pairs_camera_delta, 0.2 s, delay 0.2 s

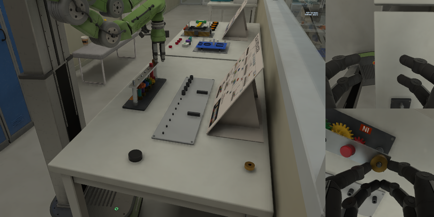R -19 -244 1298, 3 87 49, -13 -48 87, 23, tips 16 -20 146, 18 19 146, -18 6 146, -18 -6 146. L -57 -445 1556, 2 87 49, 95 13 -28, 59, tips 18 38 138, 18 -37 138, -18 -38 138, -18 38 138. Base. Camera 544, -3 -87 -49

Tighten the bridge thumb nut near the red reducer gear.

R: position x=-4 y=+1 z=+0 rotation rx=-0.1 ry=-1.0 rz=-0.3 grip=+10 thumb thumb_x=+1 thumb_y=-6 thumb_z=+0 index index_x=+0 index_y=+6 index_z=+0 middle middle_x=+0 middle_y=+10 middle_z=+0 ring ring_x=+0 ring_y=-10 ring_z=+0 | L: position x=-1 y=+0 z=+0 grip=+1 thumb thumb_x=+0 thumb_y=+1 thumb_z=+0 index index_x=+0 index_y=+0 index_z=+0 middle middle_x=+0 middle_y=+0 middle_z=+0 ring ring_x=+0 ring_y=+0 ring_z=+0 | base forward=+0 left=+0 turn_left=+0.0
